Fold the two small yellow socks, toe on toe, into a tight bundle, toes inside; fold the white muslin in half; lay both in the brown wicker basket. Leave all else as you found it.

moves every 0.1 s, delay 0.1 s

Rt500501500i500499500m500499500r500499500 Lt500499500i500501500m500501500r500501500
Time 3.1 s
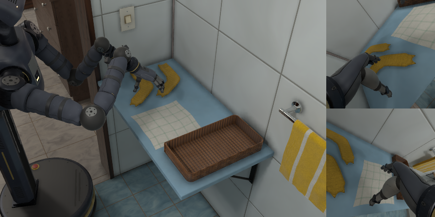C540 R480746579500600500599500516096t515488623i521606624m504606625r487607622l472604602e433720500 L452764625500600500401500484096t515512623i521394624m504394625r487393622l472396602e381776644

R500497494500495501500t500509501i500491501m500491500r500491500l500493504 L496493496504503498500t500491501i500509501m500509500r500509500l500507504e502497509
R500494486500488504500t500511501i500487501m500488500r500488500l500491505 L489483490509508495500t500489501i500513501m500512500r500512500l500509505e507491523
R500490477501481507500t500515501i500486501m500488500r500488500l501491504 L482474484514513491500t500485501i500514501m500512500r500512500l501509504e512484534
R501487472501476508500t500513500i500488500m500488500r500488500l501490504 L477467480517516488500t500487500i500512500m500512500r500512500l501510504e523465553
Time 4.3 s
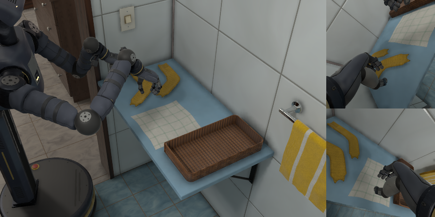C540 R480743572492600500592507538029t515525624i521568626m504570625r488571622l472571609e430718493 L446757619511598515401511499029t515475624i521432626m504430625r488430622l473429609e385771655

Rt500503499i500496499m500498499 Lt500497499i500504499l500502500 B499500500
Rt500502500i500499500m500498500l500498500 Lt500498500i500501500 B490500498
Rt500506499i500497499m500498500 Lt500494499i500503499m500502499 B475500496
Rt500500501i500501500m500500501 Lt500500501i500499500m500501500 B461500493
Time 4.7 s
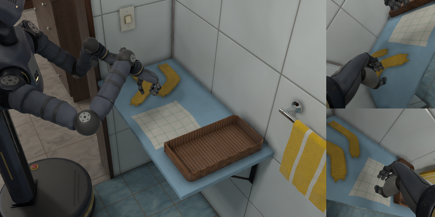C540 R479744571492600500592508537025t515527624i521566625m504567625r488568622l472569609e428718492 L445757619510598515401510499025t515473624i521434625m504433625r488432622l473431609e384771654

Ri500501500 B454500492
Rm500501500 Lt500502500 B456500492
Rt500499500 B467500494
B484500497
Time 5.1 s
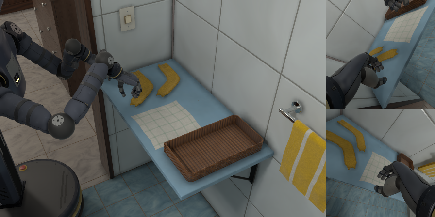C540 R456741564493600500593506535025t515527625i521566625m504567626r488568622l472569609e405718486 L423756612512598515401512502024t515473624i521434625m504434625r488432622l473431609e364771649

hold
hold
hold
hold
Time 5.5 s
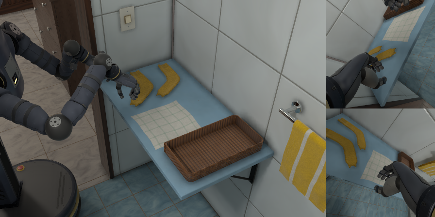C540 R457743564492600500593508535025t515527625i521566625m504567625r488568622l472569609e404718486 L425757613511598514401511502024t515473624i521434625m504434625r488432622l473431609e364771649

hold
hold
hold
hold
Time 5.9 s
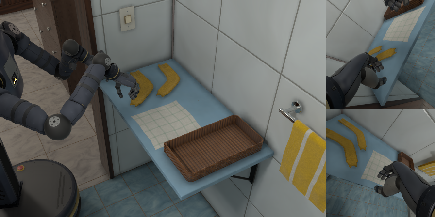C540 R457743564492600500593507535025t515527625i521566625m504567625r488568622l472569609e404718486 L424757613511598514401511502025t515473624i521434625m504434625r488432622l473431609e364771649

hold
hold
R500497500 L500497500
R500492500e500492500 L500492500e500492500
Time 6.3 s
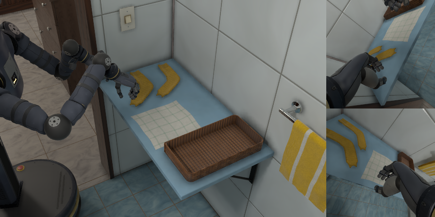C540 R457742564492600500593507535025t515527625i521566625m504567625r488568622l472569609e404718486 L424756613511598514401511502025t515473624i521434625m504434625r488432622l473431609e364771649

R500485500e500484500 L500485500e499484500
R499478500e500479500 L499478500e500479500
R499474500e501477501 L499474500e503477499
R500474500e501477501 L500475500e503477499
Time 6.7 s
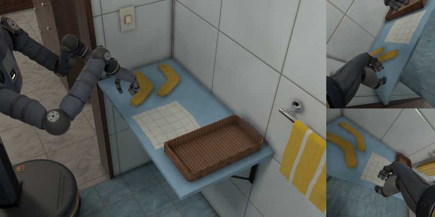C540 R456733564492600500593507535025t515527625i521566625m504567625r488568622l472569609e404710486 L424747613511598514401511502025t515473624i521434625m504434625r488432622l473431609e365763649

R501478500e500479500 L501478500e501479500
R500481500e500480500 L500480500e500480500
R500481500e500480500 L500480500e500480500
R500480500e500480500 L500480500e500480500
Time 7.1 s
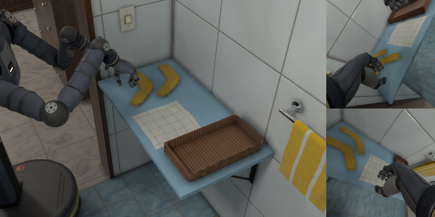C540 R457724564492600500593507535025t515527625i521566625m504567625r488568622l472569609e405700486 L424738613511598514401511502025t515473624i521434625m504434625r488432622l473431609e365753649

R500480500e500480500 L500481500e499480500
R500480500e500480500 L500480500e499480500
R499480500e500480500 L500479500e500479500
R499479500e500479500 L500479500e500479500
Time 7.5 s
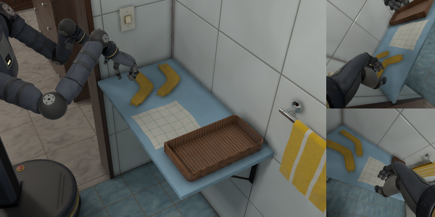C540 R457716564492600500593507535025t515527625i521566625m504567625r488568622l472569609e405694486 L424730613511598514401511502025t515473624i521434625m504434625r488432622l473431609e365747649

R500481500e500480500 L499482500e498481501
R500486500e499482499 L499486500e495483502
R500493500 L500492500e496490501
hold
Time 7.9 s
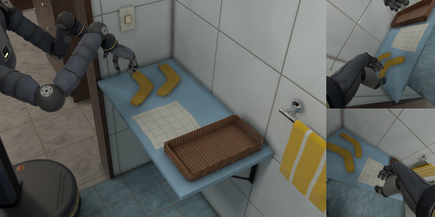C540 R457709564492600500593507535025t515527625i521566625m504567625r488568622l472569609e404684486 L424723613511598514401511502025t515473624i521434625m504434625r488432622l473431609e364737649

hold
hold
hold
hold
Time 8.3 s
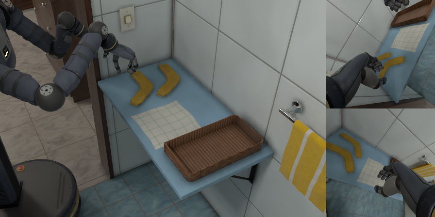C540 R457709564492600500593507535025t515527625i521566625m504567625r488568622l472569609e404684486 L424723613511598514401511502025t515473624i521434625m504434625r488432622l473431609e364738649

B500500496
B500500487
B500500474
R500500498 L500500498 B500500461
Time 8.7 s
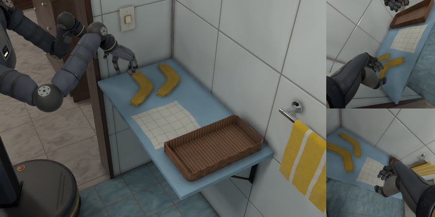C540 R456709561492600500594507533025t515527625i521566625m504567625r488568622l472569609e403684485 L425723610511598514401511504025t515473624i521434625m504434625r488432622l473431609e365738648

B499500449
R499499497 B499500440
B499500433
R499499499 L499499499 B499500428
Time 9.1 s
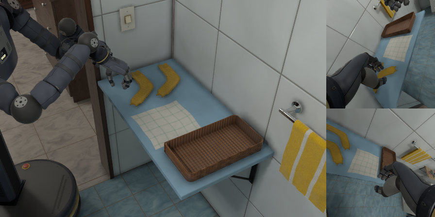C540 R451709532492600502599507515025t515527625i521566625m504567625r488568622l472569609e383684467 L429723586514598512403511523025t515473624i521434625m504434625r488432622l473431609e378738635

B499500425
B499500425
B499500427
B499500431
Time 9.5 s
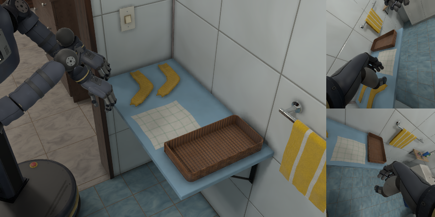C540 R440709503493600503600507495025t515527625i521566625m504567625r488568622l472569609e363684455 L429723561516598509410511542025t515473624i521434625m504434625r488432622l473431609e387737621

B500500438
B500500447
L501500501 B499500457
R501500502 B499500469
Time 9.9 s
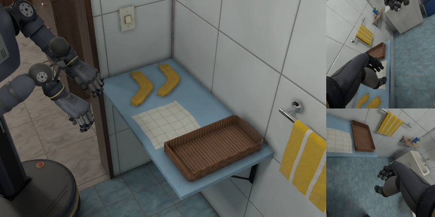C540 R423709478494600505597507476025t515527625i521566625m504567625r488568622l472569609e336684445 L424723537517598506419511558025t515473624i521434625m504434625r488432622l473431609e396737602

L500500502 B500500481
hold
R502500502 L502500502 B506500499
B514500499
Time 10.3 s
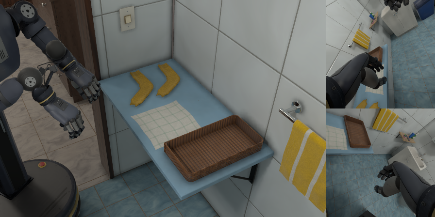C540 R420709475494600505596507472025t515527625i521566625m504567625r488568622l472569609e332684443 L423723533518598505422511561025t515473624i521434625m504434625r488432622l473431609e397738598

B523500497
B531500495
B539500493
B546500491
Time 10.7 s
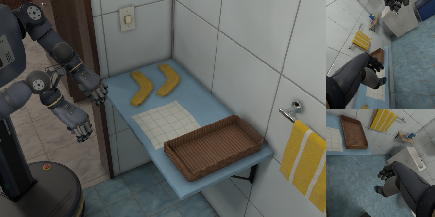C540 R429709468494600505595507471025t515527625i521566625m504567625r488568622l472569609e338684439 L432723527518598505422511562025t515473624i521434625m504434625r488432622l473431609e405738593

B553500490
B558499489
B562499488
R501501498 B565499489
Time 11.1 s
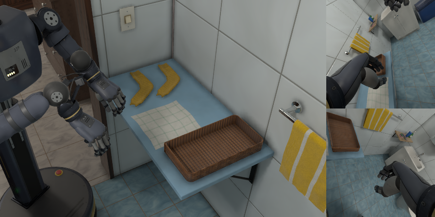C540 R446709453494600505594507468025t515527625i521566625m504567625r488568622l472569609e354684427 L451723511518598504424511564025t515473624i521434625m504434625r488432622l473431609e425737579

B568499489
B569499488
B569499488
B568499488
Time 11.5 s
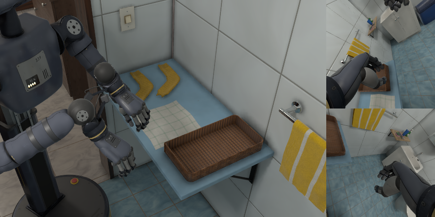C540 R467709432494600505593507465025t515527625i521566625m504567625r488568622l472569609e374684411 L475723490518598504427511567025t515473624i521434625m504434625r488432622l473431609e451737560

L499500500 B566499489
B563500490
B558500490
B553500489
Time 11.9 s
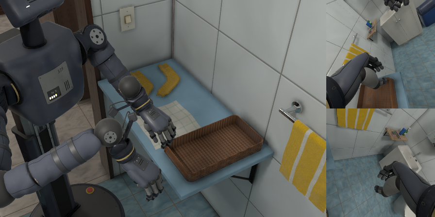C540 R488709413494600505592507462025t515527625i521566625m504567625r488568622l472569609e394684394 L497723470518598503429511569025t515473624i521434625m504434625r488432622l473431609e475738541

B547500490
B539500492
B531500493
B524500495
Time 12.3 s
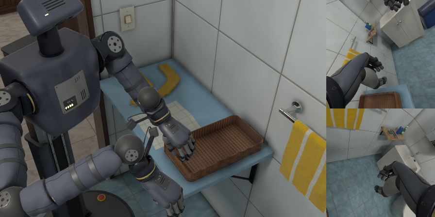C540 R500709398494600506591508459025t515527625i521566625m504567625r488568622l472569609e407684381 L511723456518598503431510571025t515473624i521434625m504434625r488432622l473431609e492738526

B515500497
B506500499
B501500504
B500500511
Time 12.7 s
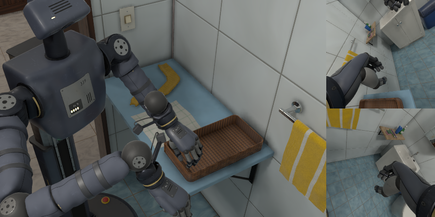C540 R504709394494600506591508458025t515527625i521566625m504567625r488568622l472569609e411684377 L515723452518598503431510572025t515473624i521434625m504434625r488432622l473431609e498738521

B500500520
B501500529
R503501501 L502501501 B501500537
B501500544
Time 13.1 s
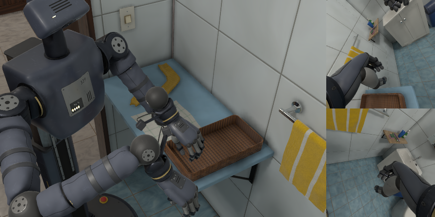C540 R511709401494600505593507465025t515527625i521566625m504567625r488568622l472569609e418684377 L518723459518598504427511567025t515473624i521434625m504434625r488432622l473431609e498738526

B501500551
L500499502 B501500557
B502500563
R501500501 B502500568
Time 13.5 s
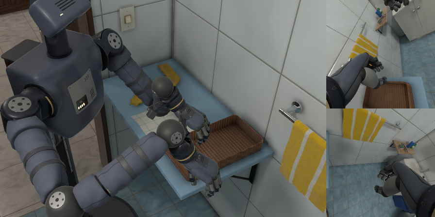C540 R530709423493600504598507483025t515527625i521566625m504567625r488568622l472569609e445684383 L526723482517598507415511552025t515473624i521434625m504434625r488432622l473431609e493738544

B502500573
B502500576
B502500579
B502500581
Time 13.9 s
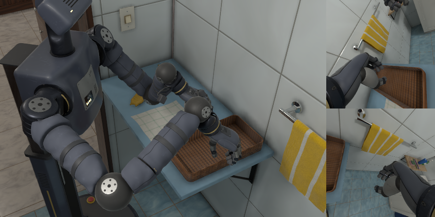C540 R545709450492600503600507502025t515527625i521566625m504567625r488568622l472569609e466684392 L530723507515598510407511535025t515473624i521434625m504434625r488432622l473431609e486738559

B502500582
B502500583
B502500582
B502500580
